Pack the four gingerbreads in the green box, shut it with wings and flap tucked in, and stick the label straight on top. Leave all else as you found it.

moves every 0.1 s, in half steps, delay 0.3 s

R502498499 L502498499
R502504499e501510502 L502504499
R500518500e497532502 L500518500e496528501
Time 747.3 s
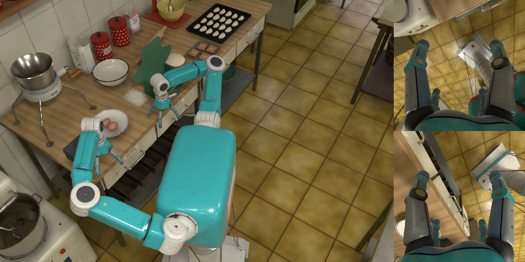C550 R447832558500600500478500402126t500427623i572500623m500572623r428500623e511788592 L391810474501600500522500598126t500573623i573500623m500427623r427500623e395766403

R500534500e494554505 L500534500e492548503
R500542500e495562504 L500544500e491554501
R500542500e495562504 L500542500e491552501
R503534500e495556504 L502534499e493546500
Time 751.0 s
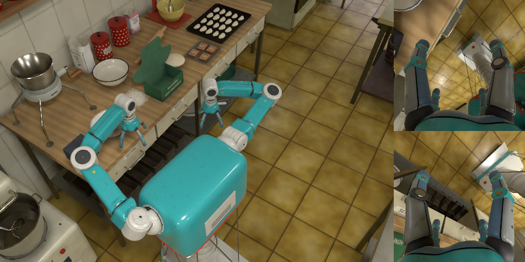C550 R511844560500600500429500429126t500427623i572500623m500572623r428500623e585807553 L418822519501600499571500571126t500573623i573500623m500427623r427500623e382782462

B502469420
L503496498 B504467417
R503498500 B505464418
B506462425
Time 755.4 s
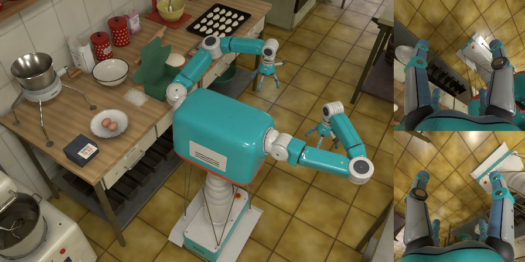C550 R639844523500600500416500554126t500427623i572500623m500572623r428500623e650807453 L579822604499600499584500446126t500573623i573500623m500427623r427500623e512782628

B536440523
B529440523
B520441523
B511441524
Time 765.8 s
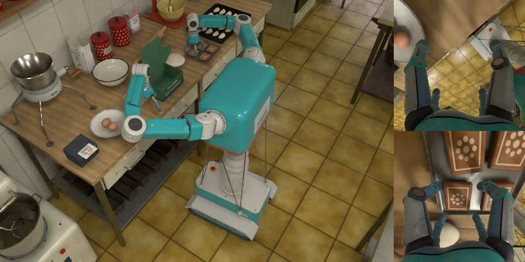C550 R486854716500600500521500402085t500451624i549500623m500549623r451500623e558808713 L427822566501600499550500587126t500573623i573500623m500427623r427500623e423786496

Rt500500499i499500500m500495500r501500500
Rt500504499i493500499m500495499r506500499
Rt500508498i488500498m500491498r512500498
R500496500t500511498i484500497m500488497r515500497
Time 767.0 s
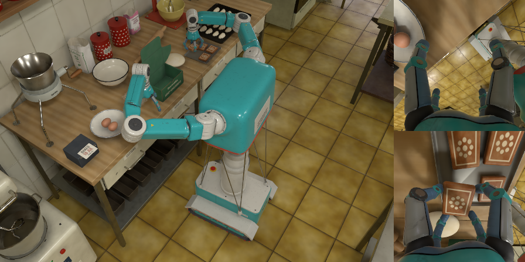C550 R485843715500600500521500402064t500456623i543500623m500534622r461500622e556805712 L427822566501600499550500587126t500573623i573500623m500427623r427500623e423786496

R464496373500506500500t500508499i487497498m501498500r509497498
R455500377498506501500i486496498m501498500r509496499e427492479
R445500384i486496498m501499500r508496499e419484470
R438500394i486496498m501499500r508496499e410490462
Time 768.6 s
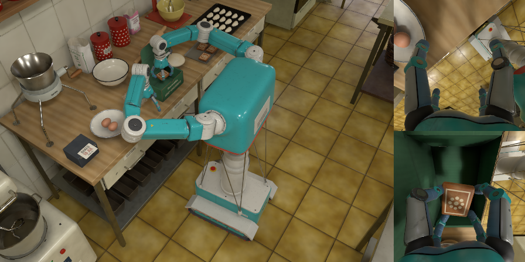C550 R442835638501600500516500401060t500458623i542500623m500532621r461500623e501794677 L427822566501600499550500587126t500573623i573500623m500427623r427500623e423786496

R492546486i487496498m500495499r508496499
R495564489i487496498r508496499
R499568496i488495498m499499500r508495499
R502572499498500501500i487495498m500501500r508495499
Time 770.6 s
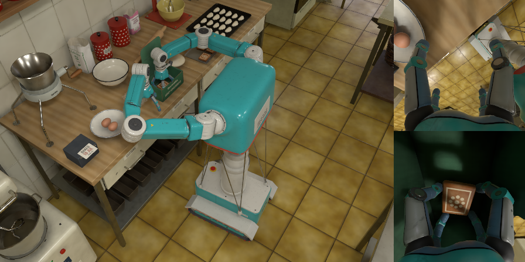C550 R440848637500600500516500401069t500453623i547500622m500535622r459500622e500800677 L427822566501600499550500587126t500573623i573500623m500427623r427500623e423786496

R551446557
R573482580502498499500e572480579
R584504592502498499500i499500500e587488585
R587506592500498500500
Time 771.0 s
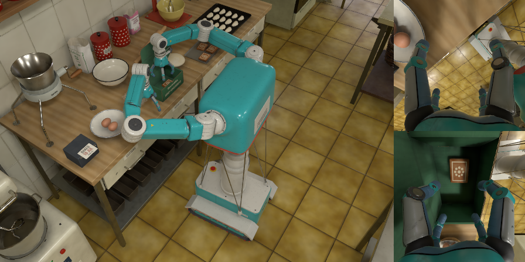C550 R444829641500600499516500401086t500449623i551500623m500548623r451500623e505791682 L427822566501600500550500587126t500573623i573500623m500427623r427500623e423786496

R587508592
R585508594500498500500
R584508592
R584508592500498497500
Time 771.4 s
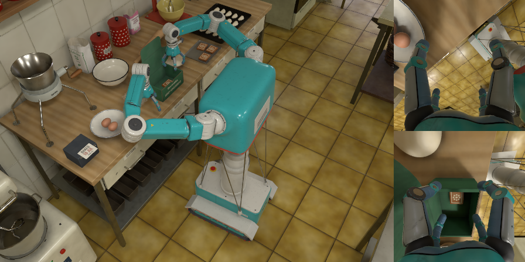C550 R462830661499600500518500402086t500450623i550500623m500549623r451500623e526791700 L427822566501600500550500587126t500573623i573500623m500427623r427500623e423786496

R584508592500496497500
R583510593
R579522588500498500500
R573536580
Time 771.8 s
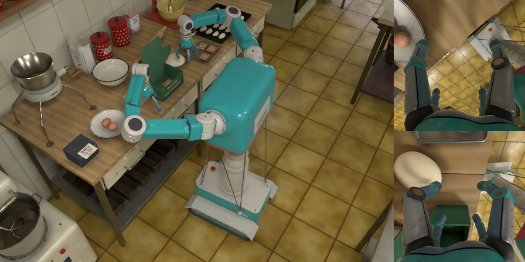C550 R478832679500600500519500402086t500450623i550500623m500549623r451500623e543792708 L427822566501600500550500587126t500573623i573500623m500427623r427500623e423786496

R555550559
R538556539
R526564526
R517562517
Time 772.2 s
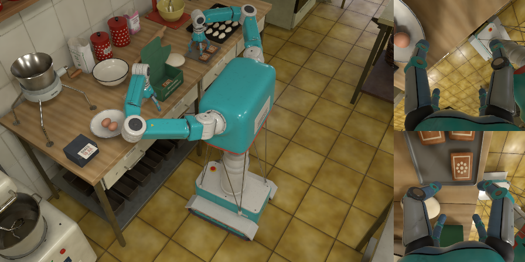C550 R497839700500600500521500402086t500450623i550500623m500549623r451500623e569793712 L427822566501600499550500587126t500573623i573500623m500427623r427500623e423786496

R510538507
hold
hold
hold
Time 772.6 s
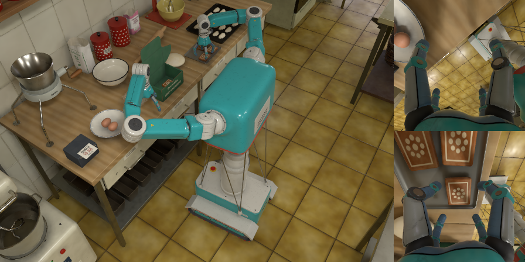C550 R501851705500600500521500402086t500450623i550500623m500549623r451500623e573796712 L427822566501600499550500587126t500573623i573500623m500427623r427500623e423786496

R500518500500498500500t500504500i496500500m500496500r504500500
R500536503t500512500i489500500m500488500r512500500
R501528502i489500500
Rt500497500i497500500m500492500r508500500
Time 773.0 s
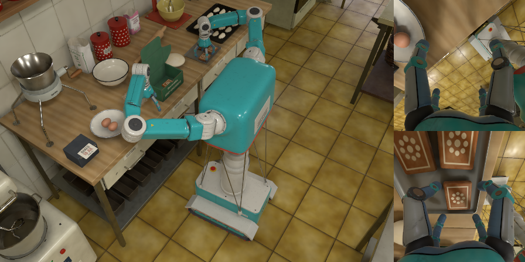C550 R502853706500600500521500402086t500450623i550500623m500549623r451500623e574797712 L427822566501600499550500587126t500573623i573500623m500427623r427500623e423786496

R502502499t500502499i495500499m500495499r504500499
Rt500506499i490500499m500490499r510500499
Rt500511499i486500498m500487498r514500498
R503496500
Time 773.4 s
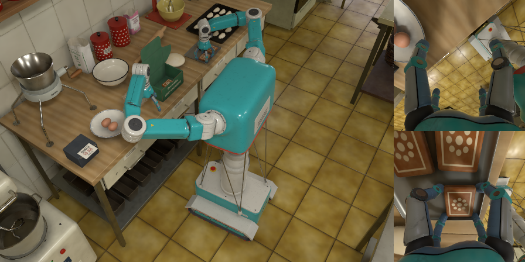C550 R501858706500600500521500402076t500454623i545500624m500544624r456500624e573798712 L427822566501600500550500587126t500573623i573500623m500427623r427500623e423786496

R500476500m500486498
R498450497
R495422494
R493404490
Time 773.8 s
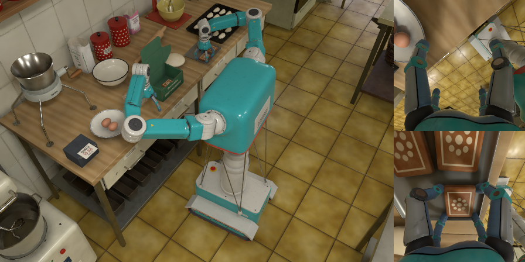C550 R502858706500600500521500402073t500457623i544500623m500543623r457500623e573798712 L427822566501600499550500587126t500573623i573500623m500427623r427500623e423786496

R482404479
R466414460
R444442437500502500500
R426468415
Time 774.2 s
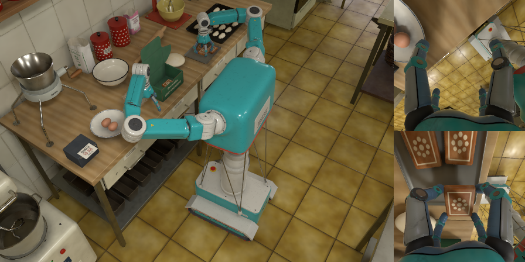C550 R500841704500600500521500402073t500457623i544500623m500543623r457500623e571793712 L427822566501600499550500587126t500573623i573500623m500427623r427500623e423786496

R419488406500502500500
R418498404500502500500e389500477
R418502404500502500500e389496467
R417500402500502500500
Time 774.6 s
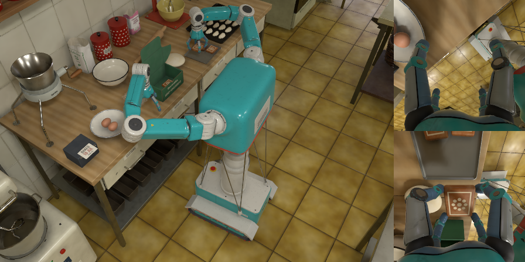C550 R489830692500600500521500402073t500457623i544500623m500543623r457500623e557792711 L427822566501600499550500587126t500573623i573500623m500427623r427500623e423786496

R417500402501504502500
R418502404
R418502404498502501500
R418500404498502501500
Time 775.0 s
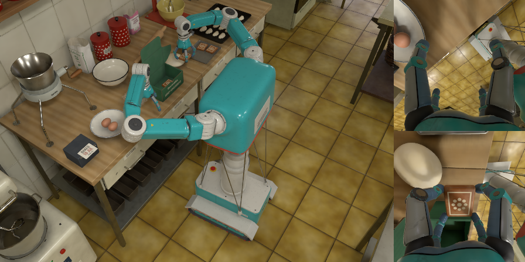C550 R470831671501600500519500402073t500457623i544500623m500543623r457500623e533792704 L427822566501600499550500587126t500573623i573500623m500427623r427500623e423786496

R418500404
R422500411501502502500
R453500445
R487498482
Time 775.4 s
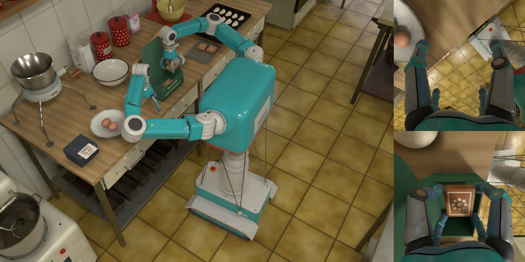C550 R449832647501600500517500401073t500457623i544500623m500543623r457500623e506792684 L427822566501600499550500587126t500573623i573500623m500427623r427500623e423786496

hold
hold
R499530496498500501500
R498564494
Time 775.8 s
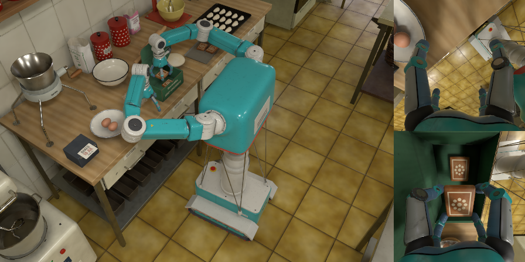C550 R441832638500600501516500401073t500457623i544500623m500543623r457500623e501791676 L427822566501600499550500587126t500573623i573500623m500427623r427500623e423786496

R499582496
R500580497
R503562498
R503540500
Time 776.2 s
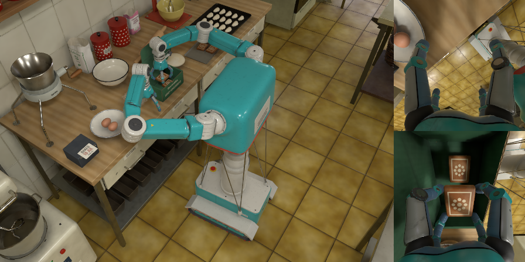C550 R440841637500600500516500401073t500457623i544500623m500543623r457500623e500798677 L427822566501600499550500587126t500573623i573500623m500427623r427500623e423786496

R502518499
R502504499
hold
hold
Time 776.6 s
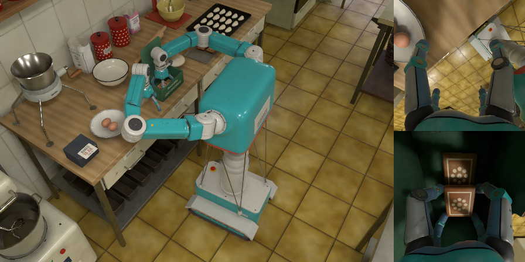C550 R440854637500600500516500401073t500457623i544500623m500543623r457500623e500803678 L427822566501600499550500587126t500573623i573500623m500427623r427500623e423786496

R510488510
R519482523
R528486534
R530494538
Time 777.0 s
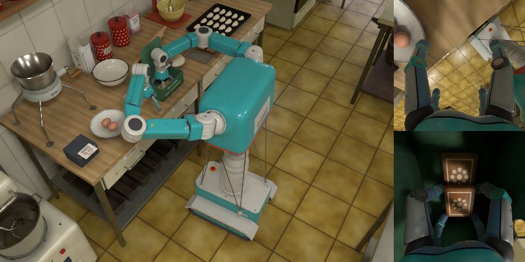C550 R440854637500600500516500401073t500457623i544500623m500543623r457500623e501803679 L427822566501600499550500587126t500573623i573500623m500427623r427500623e423786496

R522504531
R516512518
R509510509
hold
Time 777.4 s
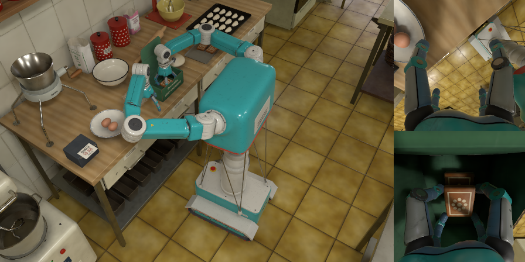C550 R445852644500600500516500401073t500457623i544500623m500543623r457500623e505802684 L427822566501600499550500587126t500573623i573500623m500427623r427500623e423786496

hold
hold
Rt500504499i494500499m500493499r507500499
Rt500499500i499500500m500499500r500500501
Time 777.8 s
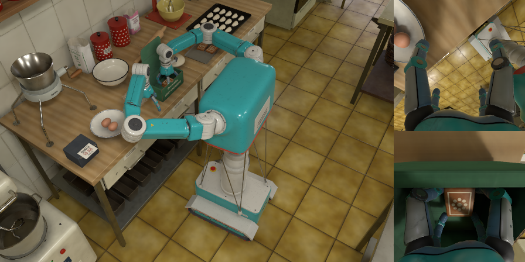C550 R447855646500600500516500401073t500457623i544500623m500543623r457500623e507803687 L427822566501600499550500587126t500573623i573500623m500427623r427500623e423786496

Rt500498500i502500500m500502500r498500500
Rt500498500i503500500m500503500r497500500
Rt500497500i503500500m500504500r497500500
Rt500496500i504500500m500505500r496500500
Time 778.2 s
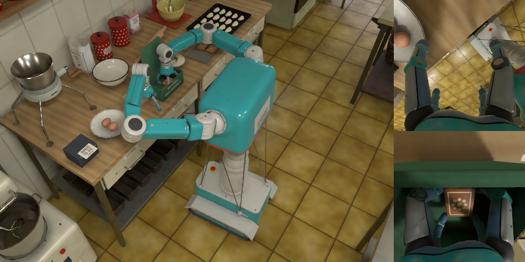C550 R447855646500600500516500401075t500456623i545500623m500544623r456500623e507803687 L427822566501600499550500587126t500573623i573500623m500427623r427500623e423786496

Rt500496500i504500500m500503500
Rt500498500i502500500m500502500
hold
hold
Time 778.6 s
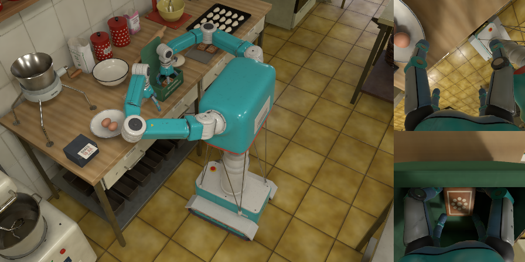C550 R447855646500600500516500401082t500452623i548500623m500548623r453500624e507803687 L427822566501600499550500587126t500573623i573500623m500427623r427500623e423786496

R502480499
R502452499
R503424500
R503404500
